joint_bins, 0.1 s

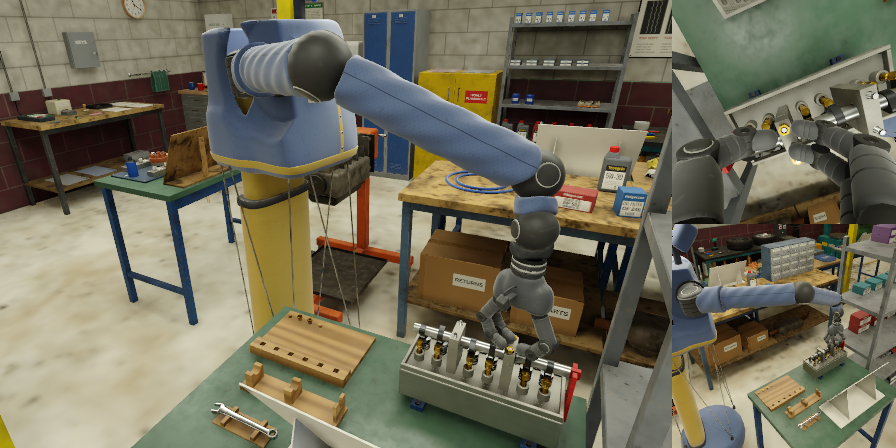R joints 99 30 -127 68 -62 18 -36, 945 -348 176, 0 -1 -100, -97 24 0, 13, tips 0 -19 159, 15 17 160, -15 16 160. Torso joints 889. Camera 1124 -1098 763, -59 70 -41, 77 64 -2

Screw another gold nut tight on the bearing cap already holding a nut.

132 127 120 132 136 131 93 22 128 128 128 128 128 128 128 128 128 128
